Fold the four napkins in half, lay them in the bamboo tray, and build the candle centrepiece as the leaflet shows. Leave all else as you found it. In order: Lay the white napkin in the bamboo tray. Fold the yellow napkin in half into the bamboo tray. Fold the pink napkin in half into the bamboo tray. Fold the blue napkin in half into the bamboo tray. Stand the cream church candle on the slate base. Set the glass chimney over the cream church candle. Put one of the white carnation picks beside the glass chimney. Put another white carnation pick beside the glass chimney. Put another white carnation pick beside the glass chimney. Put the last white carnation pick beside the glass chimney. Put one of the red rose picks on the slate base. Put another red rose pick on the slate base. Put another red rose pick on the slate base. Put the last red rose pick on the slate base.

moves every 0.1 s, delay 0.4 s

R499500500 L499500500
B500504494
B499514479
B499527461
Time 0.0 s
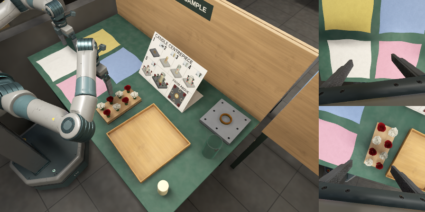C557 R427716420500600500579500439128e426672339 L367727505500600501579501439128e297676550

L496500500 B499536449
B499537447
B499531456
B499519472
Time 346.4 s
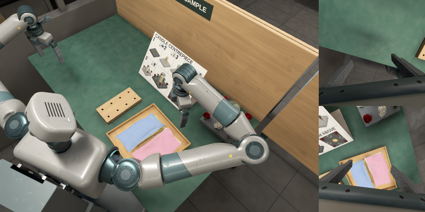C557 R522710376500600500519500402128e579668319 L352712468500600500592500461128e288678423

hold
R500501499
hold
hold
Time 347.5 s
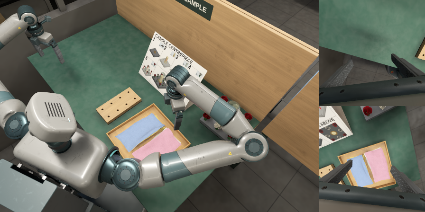C557 R518710374500600500520500402128e578668320 L353712468500600500592500461128e288678423

done
